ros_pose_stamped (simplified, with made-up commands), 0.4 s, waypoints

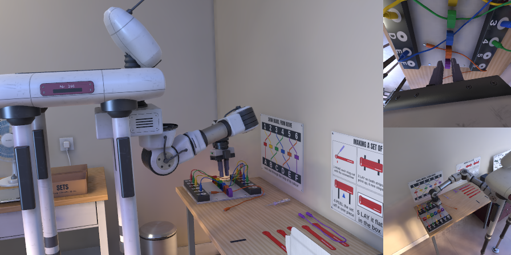R 603 418 103, 2 -11 -99, 96 29 -1, 20. Base. Camera 47 -1252 608, 23 96 -16, 97 -24 -5
pose: {position: {x: 0.6029, y: 0.4183, z: 0.1026}, orientation: {x: 0.594, y: 0.803, z: -0.037, w: 0.042}}
gripper: {position: 0.0196}
base: {forward: 0.0000, left: 0.0000, turn_left: 0.000}

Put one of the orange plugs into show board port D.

pose: {position: {x: 0.5851, y: 0.4235, z: 0.0969}, orientation: {x: 0.871, y: 0.470, z: -0.126, w: 0.061}}
